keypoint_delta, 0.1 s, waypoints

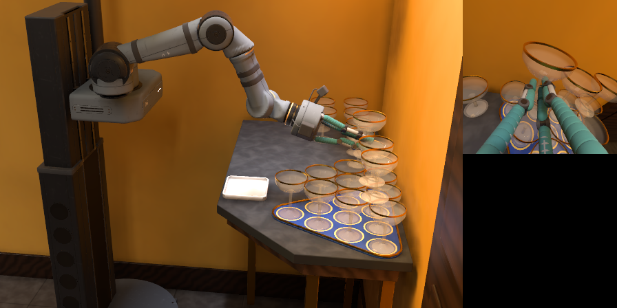R 364 613 1464, 93 28 -24, 11 -83 -55, 15. Base. Camera 801, 0 40 91, 100 -1 0

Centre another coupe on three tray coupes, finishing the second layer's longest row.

R508511499502495498501503503 B500500500
